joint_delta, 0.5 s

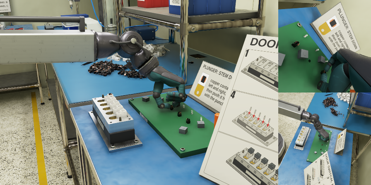R joints 3 86 235 -23 -50 5, 868 -94 16, -3 -34 -94, 100 -8 0, 0, tips 18 36 103, 19 57 103, 6 35 83, -9 31 75, -17 31 66. Torso joints 584. Base. Camera 504 -839 368, 31 89 -34, 94 -34 -4

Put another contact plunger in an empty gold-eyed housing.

R500527476508475487500t500502499i501497498m501498493r500498493l501500495 B500500500
